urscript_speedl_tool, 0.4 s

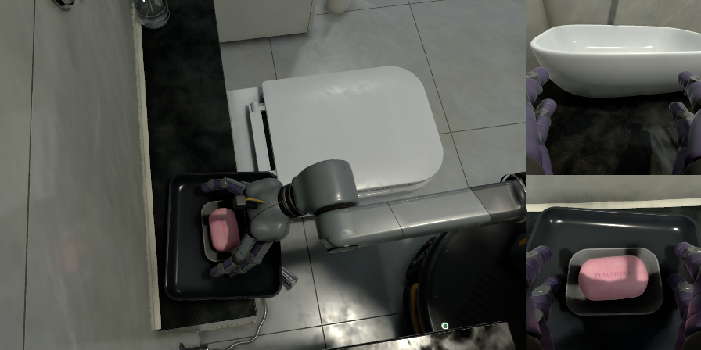R -75 859 199, -71 70 -10, -14 0 99, 150, tips 22 -85 176, 22 84 176, -22 84 176, -22 -83 176. L 360 623 -380, -99 15 4, 4 -2 100, 151, tips 22 88 176, 22 -88 176, -22 -88 176, -22 88 176. Camera 899, 1 94 34, 100 -1 0

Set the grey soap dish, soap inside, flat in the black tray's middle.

speedl(in_tool([0.016, -0.001, -0.029, 0.00, 0.00, 0.00]), a=5) # right
rq_move(2) # right
set_thumb([0.000, 0.000, 0.000]) # right
set_index([0.000, 0.000, 0.000]) # right
set_middle([0.000, 0.000, 0.000]) # right
set_ring([0.000, 0.000, 0.000]) # right
speedl(in_tool([0.000, 0.000, 0.000, 0.00, 0.00, 0.00]), a=5) # left
rq_move(0) # left
set_thumb([0.000, 0.000, 0.000]) # left
set_index([0.000, 0.000, 0.000]) # left
set_middle([0.000, 0.000, 0.000]) # left
set_ring([0.000, 0.000, 0.000]) # left
